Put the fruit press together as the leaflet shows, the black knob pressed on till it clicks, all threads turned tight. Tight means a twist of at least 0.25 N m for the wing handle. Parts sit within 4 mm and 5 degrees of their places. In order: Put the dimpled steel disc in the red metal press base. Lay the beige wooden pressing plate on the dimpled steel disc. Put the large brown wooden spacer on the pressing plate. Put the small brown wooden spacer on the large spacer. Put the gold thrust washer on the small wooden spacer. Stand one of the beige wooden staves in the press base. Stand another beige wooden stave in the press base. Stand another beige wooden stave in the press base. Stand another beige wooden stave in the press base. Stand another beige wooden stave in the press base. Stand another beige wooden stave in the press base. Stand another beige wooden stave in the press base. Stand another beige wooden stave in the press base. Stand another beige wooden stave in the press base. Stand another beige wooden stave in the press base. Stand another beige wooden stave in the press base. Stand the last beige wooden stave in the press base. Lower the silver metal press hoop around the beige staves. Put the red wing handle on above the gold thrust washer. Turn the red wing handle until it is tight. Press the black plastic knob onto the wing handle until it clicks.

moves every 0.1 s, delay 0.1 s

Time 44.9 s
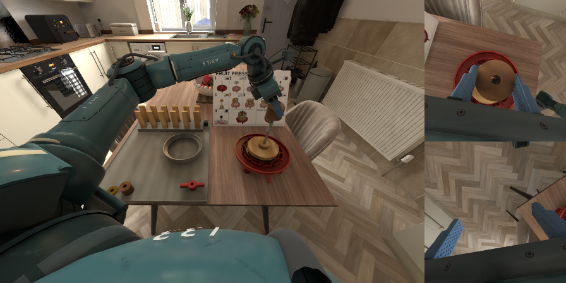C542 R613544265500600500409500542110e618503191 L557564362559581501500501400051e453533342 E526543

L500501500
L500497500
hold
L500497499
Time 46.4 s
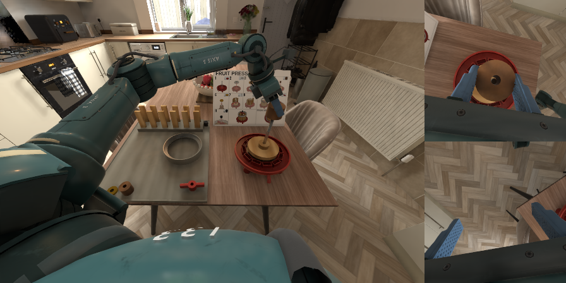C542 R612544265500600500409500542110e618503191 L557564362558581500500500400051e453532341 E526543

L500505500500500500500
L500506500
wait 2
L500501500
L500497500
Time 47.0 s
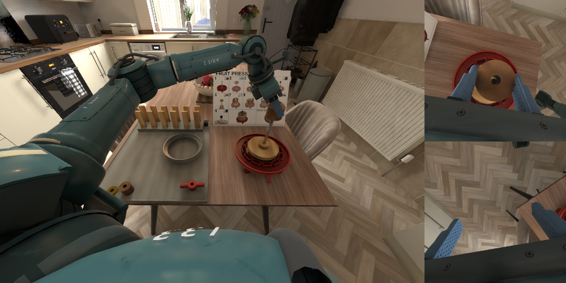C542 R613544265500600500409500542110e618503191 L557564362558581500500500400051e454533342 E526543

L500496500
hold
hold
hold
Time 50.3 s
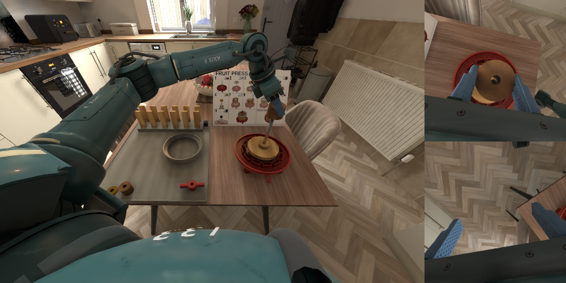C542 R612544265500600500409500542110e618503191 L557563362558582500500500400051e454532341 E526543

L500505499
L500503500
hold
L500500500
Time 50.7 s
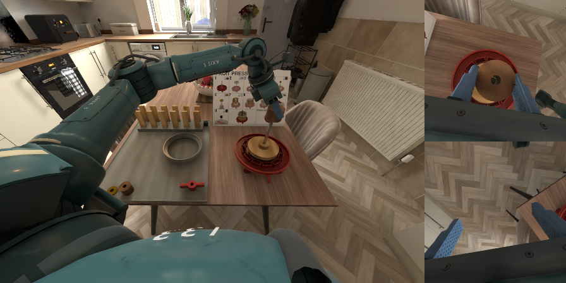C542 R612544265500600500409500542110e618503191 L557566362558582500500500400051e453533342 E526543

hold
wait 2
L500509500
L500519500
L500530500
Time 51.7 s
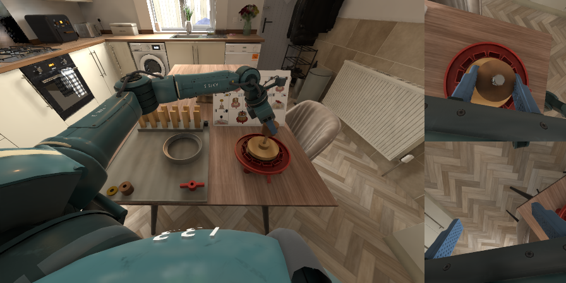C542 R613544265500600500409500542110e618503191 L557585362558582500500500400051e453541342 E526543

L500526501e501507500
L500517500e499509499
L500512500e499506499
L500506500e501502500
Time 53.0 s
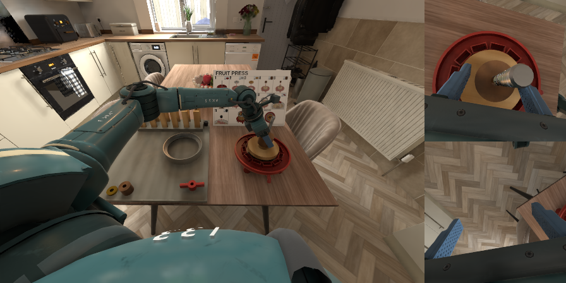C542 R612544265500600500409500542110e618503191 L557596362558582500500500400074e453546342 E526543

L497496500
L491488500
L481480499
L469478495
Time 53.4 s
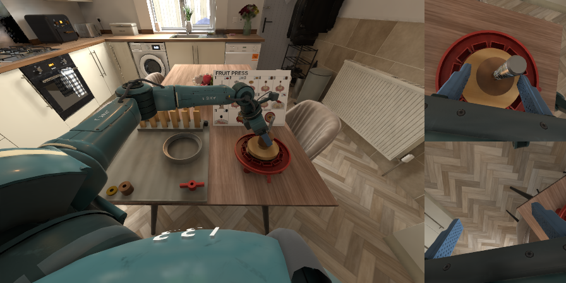C542 R612544265500600500409500542110e618503191 L555593362558582500500500400074e451545342 E526543

L459484491500502502484
L453495488500505505500
L451504485500507508500
L449509483500507509500
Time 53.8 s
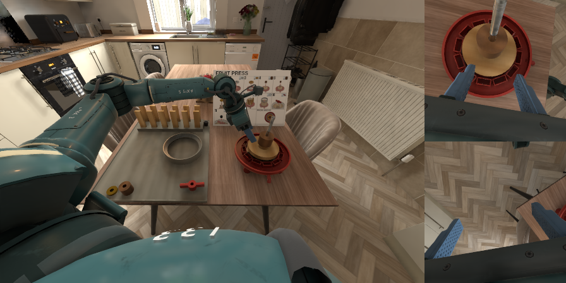C542 R612544265500600500409500542110e618503191 L536588357554584498496501400059e435542340 E526543

L449511483500507508500
L449512483500507508500
L450513483501506508500
L450513484501506507500
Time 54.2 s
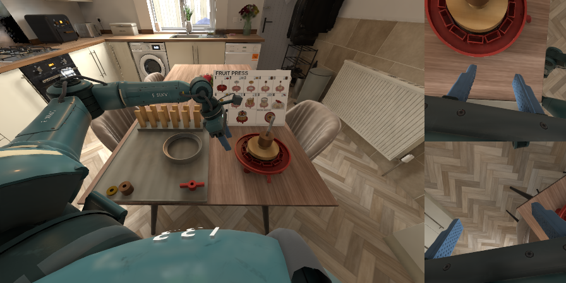C542 R612544265500600500409500542110e618503191 L514592350543590495486501401058e419541335 E526543

L450513484501507507500
L450513483501507507500
L450512484501506507500e469497476
L449512484501506508500
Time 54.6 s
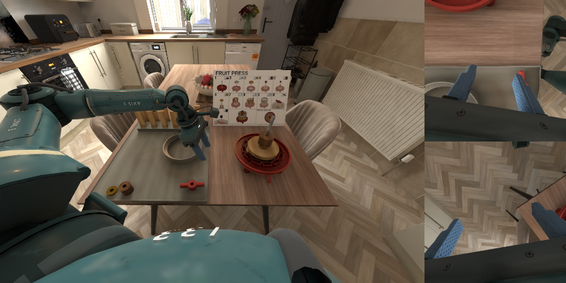C542 R612544265500600500409500542110e618503191 L492598343534594493477501403058e403542326 E526543

L450512484501506507500
L450512484501506507500
L450511485502506507500
L451511484502506507500
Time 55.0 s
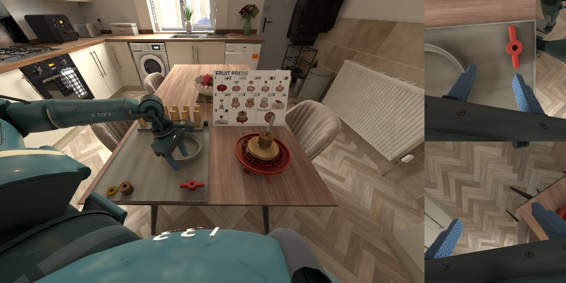C542 R612544265500600500409500542110e618503191 L470603336523597493468501405058e390542312 E526543

L451512484502506507500
L450512485503506507500
L450512485503506507500
L450511485503506507500e484495455
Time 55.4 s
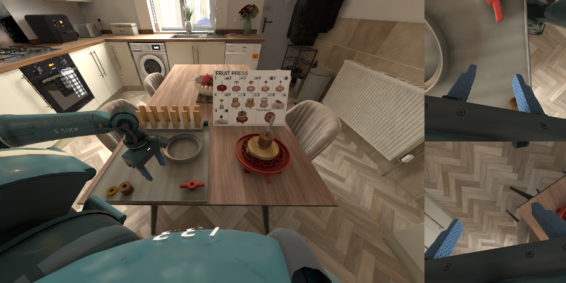C542 R612544265500600500409500542110e618503191 L448608329513599496459502409058e379540294 E526543

L452510485502506507500e487496456
L456509486502505506500
L464508489502504505500
L474506492502503503500
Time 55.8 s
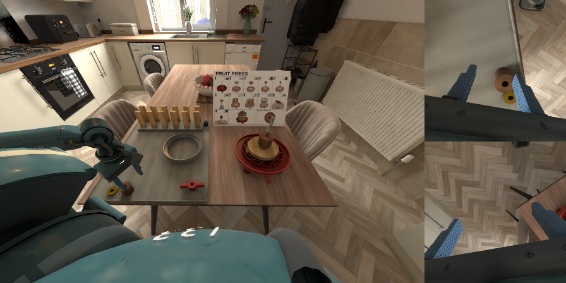C542 R613544265500600500409500542110e618503191 L428613323503600499452501412058e374538275 E526543

L484504495501502502500
hold
hold
hold
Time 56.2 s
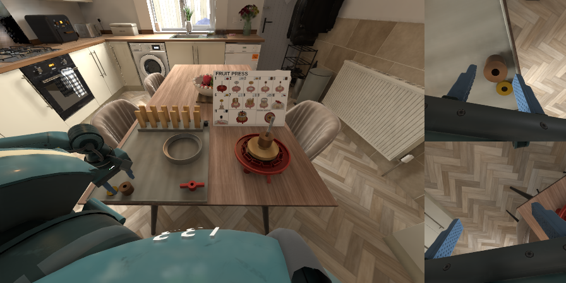C542 R612544265500600500409500542110e618503191 L423615321501600501449501414058e374536268 E526543

L499508501
L498517501
L499519500
L500516500
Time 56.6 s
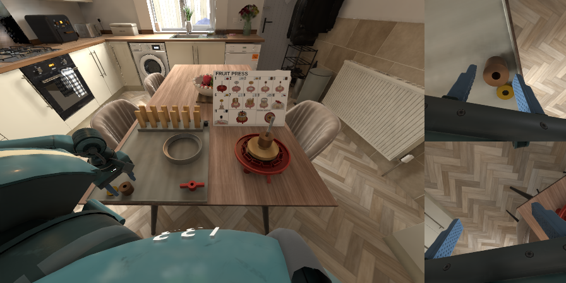C542 R612544265500600500409500542110e618503191 L422619322501600501450501414058e374536269 E526543

L500509500
hold
hold
L500500500500499500460
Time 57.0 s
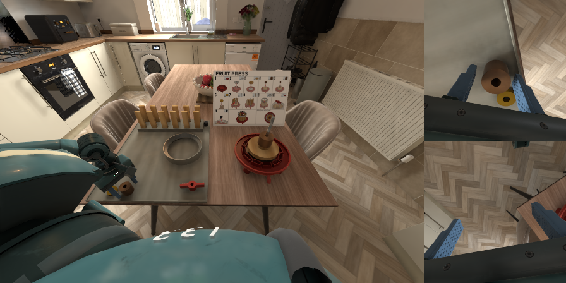C542 R612544265500600500409500542110e618503191 L422623322501600501450501414058e374536272 E526543

L500500500500500500460
L500500500500500500460
L500500500500500500460
L500500500500500500463
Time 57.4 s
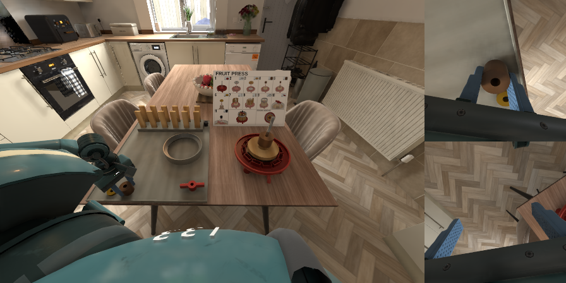C542 R612544265500600500409500542110e618503191 L422623322501600501450501413036e374536272 E526543

hold
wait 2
L500489500e499503492
L503479501
L517475505
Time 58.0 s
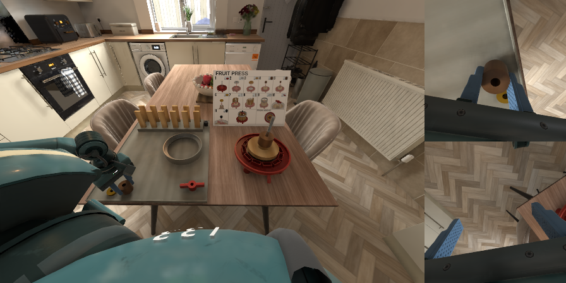C542 R612544265500600500409500542110e618503191 L422619322501600501450501413036e374536271 E526543

L532475510
L541476513
L544478514
L546479514
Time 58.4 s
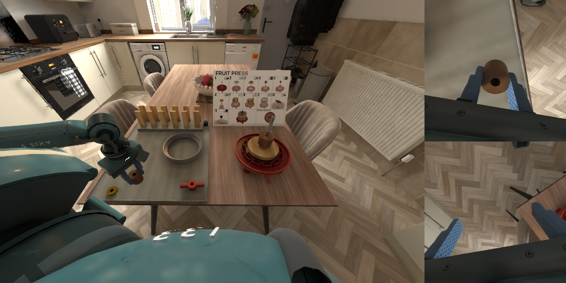C542 R612544265500600500409500542110e618503191 L436608326501600501450501413036e375539280 E526543

L546479514
L545480514
L545480514
L545480514
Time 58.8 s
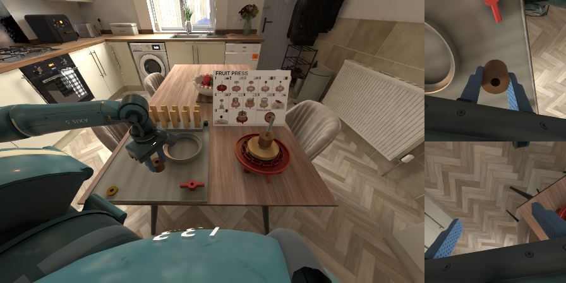C542 R612544265500600500409500542110e618503191 L456599332501600500450501413036e384541303 E526543

Re500500499 L546479514e537494544
L546480514
L546479514
L545480514
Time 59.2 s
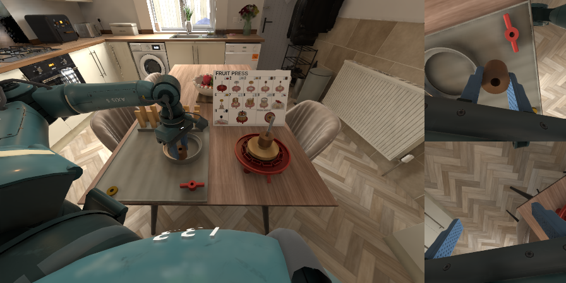C542 R612544265500600500409500542110e618503191 L476590338500600500450500413036e400539322 E526543

L545480514
L545480514
L546479514
L546479514e545486515
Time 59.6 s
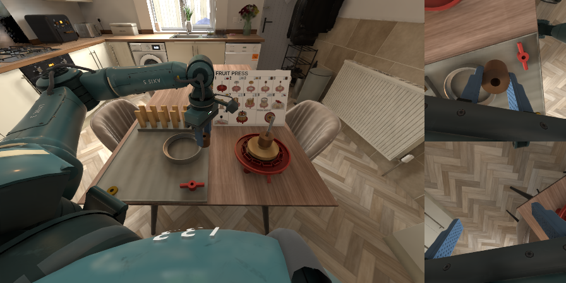C542 R612544265501600500409500542110e618503191 L496581344500600500450500413036e419536335 E526543

L545480514
L545480514
L546480514
L547481515
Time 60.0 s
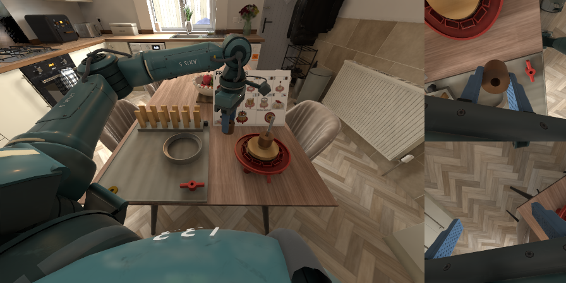C542 R612544265501600500409500542110e618503191 L517572350500600500450500413036e440530340 E526543

L547483515
L547485515
L547488515
L546494515
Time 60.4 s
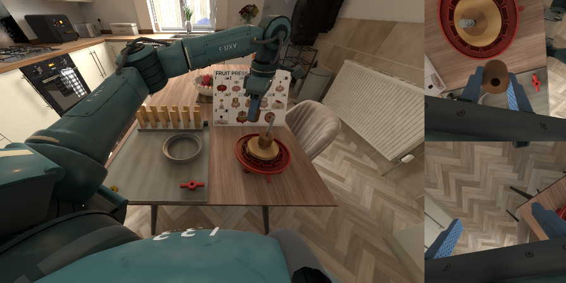C542 R612544265501600500409500542110e618503191 L537565357500600500450500413036e462526340 E526543

L542498514
L532501511
L521502507
L509502504
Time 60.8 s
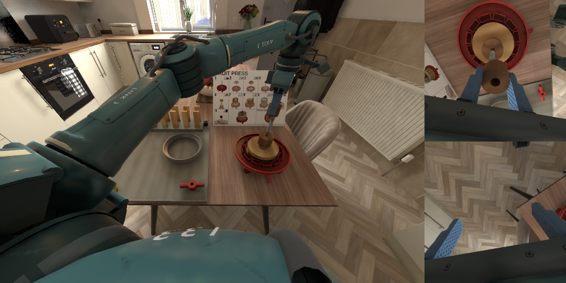C542 R612544265500600500409500542110e618503191 L553564361500600500450500413036e484524333 E526543

L502501502
hold
hold
L500505500
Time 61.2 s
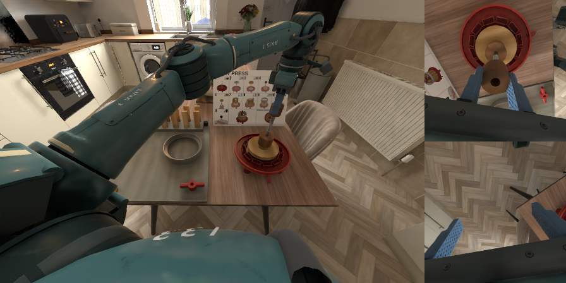C542 R612544265500600500409500542110e618503191 L555564362501600501450501413036e487524331 E526543

L500509501
L499510501
L499508500
hold
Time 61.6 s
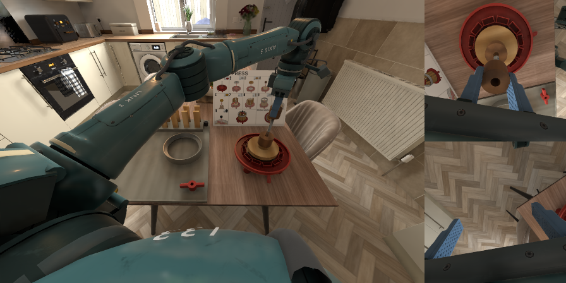C542 R612544265500600500409500542110e618503191 L555567363501600501450501413036e487526332 E526543

hold
L500501500
L500497500
L500496500
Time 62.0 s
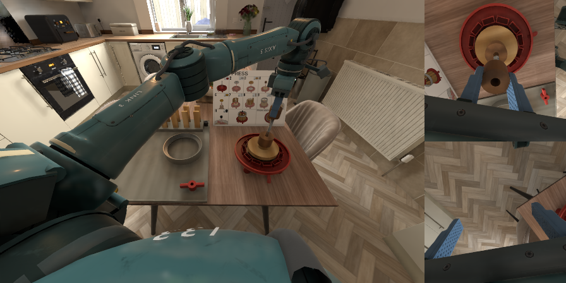C542 R612544265500600500409500542110e618503191 L555567362501600500450501413036e487526332 E526543

hold
hold
hold
L500502500500500499500
L500505499
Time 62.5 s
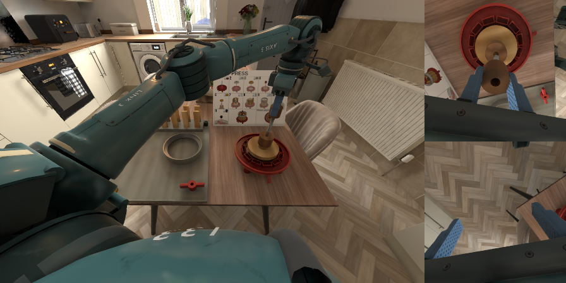C542 R612544265500600500409500542110e618503191 L555566362501600501450501413036e487525331 E526543

L499506500
L500505500
hold
hold
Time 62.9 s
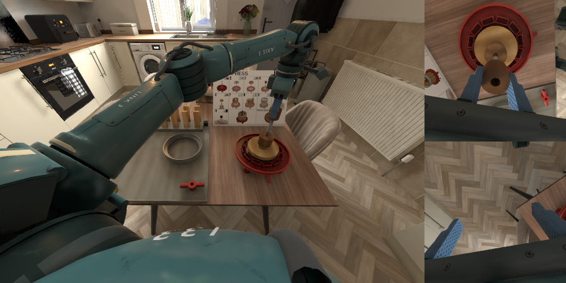C542 R612544265500600500409500542110e618503191 L555568362502600500450501413036e486526332 E526543

hold
L500509500
L500520500
L500531501
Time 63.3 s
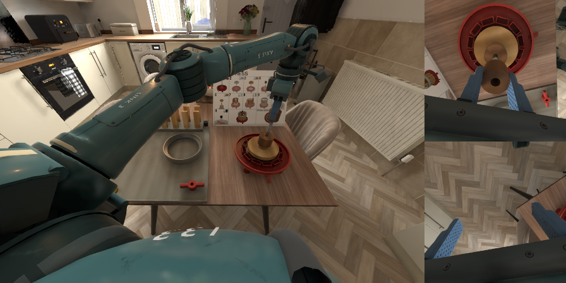C542 R612544265500600500409500542110e618503191 L555571362502600501450501413036e485527333 E526543

L500535501
L500532500
L500526500
L500519500
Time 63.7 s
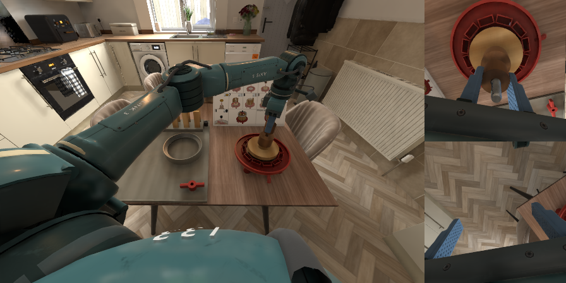C542 R612544265500600500409500542110e618503191 L555584362502600500450501413036e484534334 E526543

L500514500
L500506500
hold
hold
L500502500500501500522
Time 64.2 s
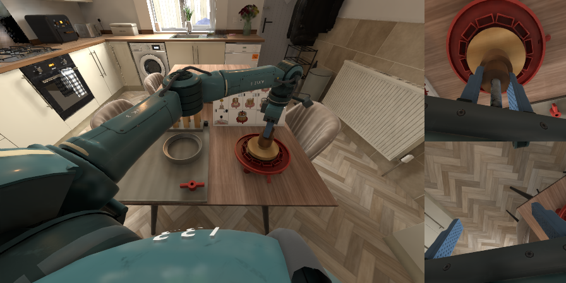C542 R612544265500600500409500542110e618503191 L555589362502600500450501413036e484537335 E526543

hold
hold
hold
L500499500
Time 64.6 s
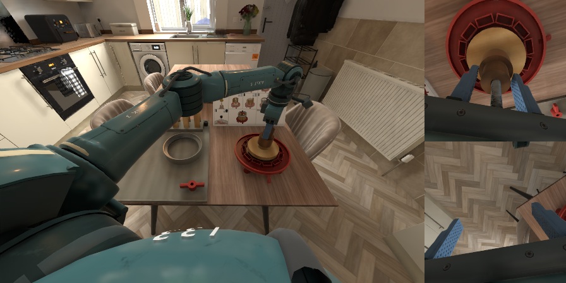C542 R612544265500600500409500542110e618503191 L555590362502600500449501414057e483537335 E526543

hold
L500498500
L500489500
L499477500
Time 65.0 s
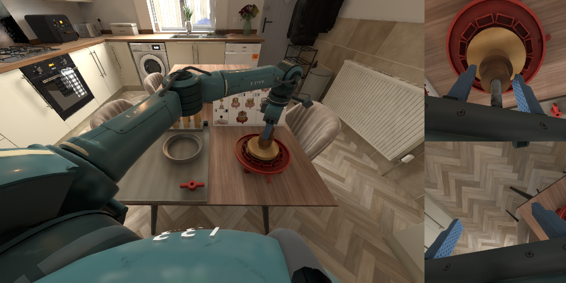C542 R612544265500600500409500542110e618503191 L555589362502600500449501414058e483537335 E526543

L491466498
L481463495500500500496
L466472492499505499500
L454486489498511498500
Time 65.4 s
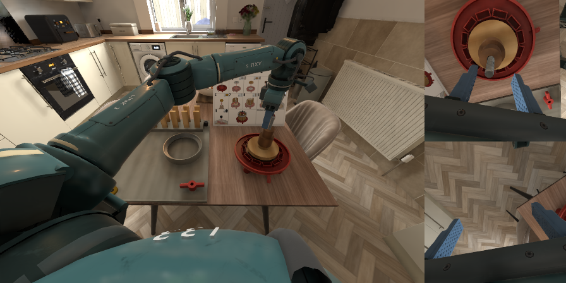C542 R612544265500600500409500542110e618503191 L549575361502600501448502414054e479530336 E526543

L448497487498512498500
L448503486498511499500
L448506486498510500500
L447508486498510500500
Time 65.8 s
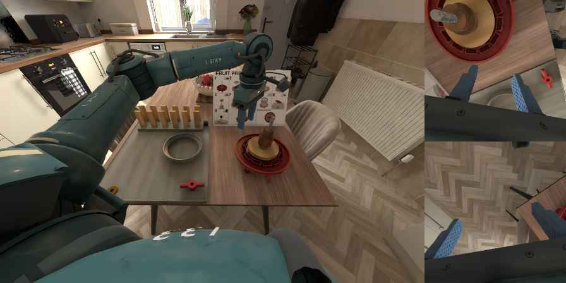C542 R612544265500600500409500542110e618503191 L527573355505600498435502424054e454531341 E526543

L447509486498510499500e445507494
L448509486498510499500e447507490
L448510487498510499500e449508486
L448511487498510500500e450507482
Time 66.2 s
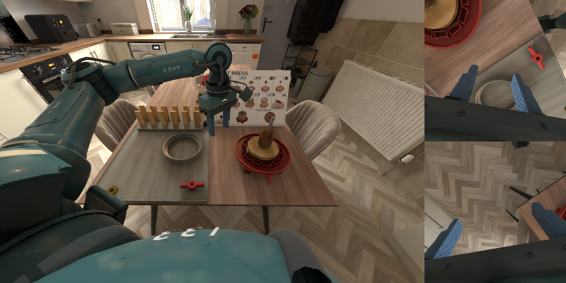C542 R612544265500600500409500542110e618503191 L504577349506600496424502435054e430534339 E526543

L448512486498510500500
L449512486498510499500
L448512487497510499500
L448513487497510500500
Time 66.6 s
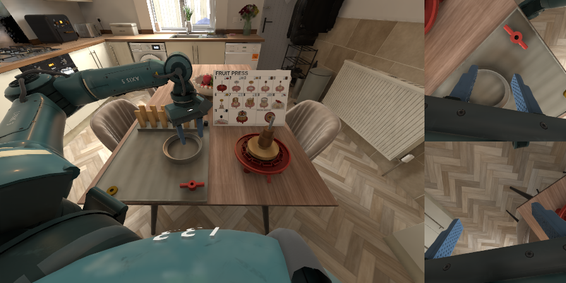C542 R612544265500600500409500542110e618503191 L481581343507600493415502447054e408537329 E526543

L449514486498510500500
L450514486498510500500
L450514487498510500500
L449515487498510500500
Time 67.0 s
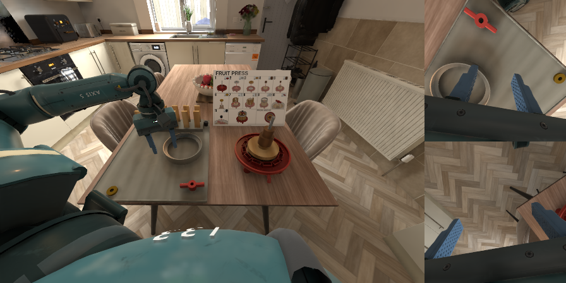C542 R612544265500600500409500542110e618503191 L459587337506599489408501461054e390540312 E526543

L450516487498510500500
L450516488498510500500
L451517487498510500500
L451518487498510500500e487498458
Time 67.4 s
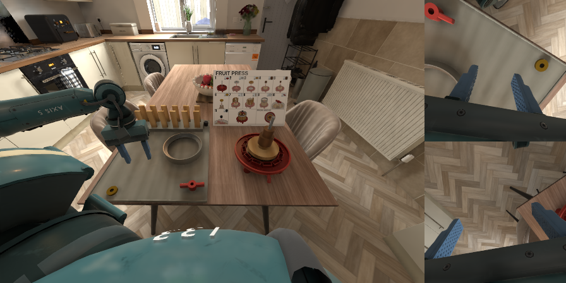C542 R612544265500600500409500542110e618503191 L437595332505599486403501475054e378539292 E526543

L451519487498511500500e490498461
L452521487498512500500e494498467
L458525488498511500500
L465528488498509501500
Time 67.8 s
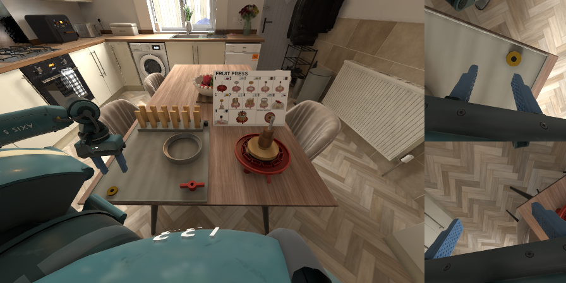C542 R613544265500600500409500542110e618503191 L416604326503598483400501491054e374539274 E526543

L478525491499507501500
L491519494500504500500
L498510498500502500500
hold
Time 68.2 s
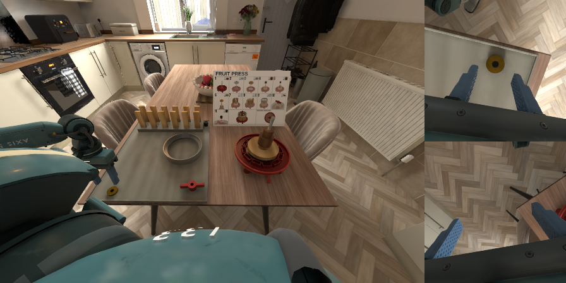C542 R612544265500600500409500542110e618503191 L408614323501598481400501500054e374537269 E526543

hold
hold
L500508498
L500516496
